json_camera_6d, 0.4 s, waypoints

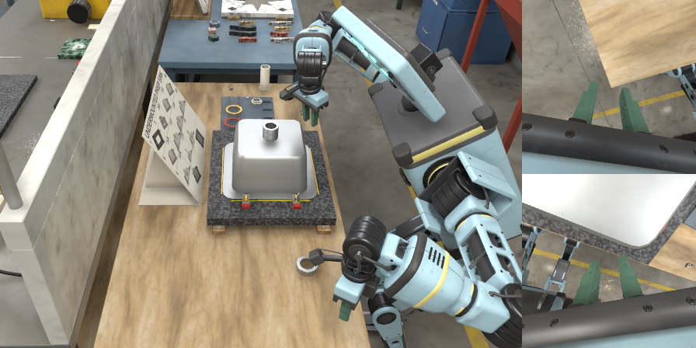R 155 -171 1577, 8 68 73, -63 -53 57, 26. L 185 283 1062, -4 77 64, 50 -54 68, 31. Base. Camera 1076, 3 -77 -63
{"right": {"position": [0.155, -0.171, 1.577], "rotation": [-0.776, 0.499, -0.385, -0.626, -0.534, 0.569], "gripper": 0.026}, "left": {"position": [0.185, 0.283, 1.062], "rotation": [-0.868, -0.341, 0.362, 0.496, -0.538, 0.681], "gripper": 0.031}, "base": [0.000, 0.000, 0.000]}

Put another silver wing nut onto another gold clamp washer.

{"right": {"position": [0.162, -0.210, 1.690], "rotation": [-0.996, 0.076, 0.054, -0.009, -0.650, 0.760], "gripper": 0.026}, "left": {"position": [0.185, 0.283, 1.062], "rotation": [-0.868, -0.340, 0.363, 0.496, -0.538, 0.682], "gripper": 0.031}, "base": [0.000, 0.000, 0.000]}
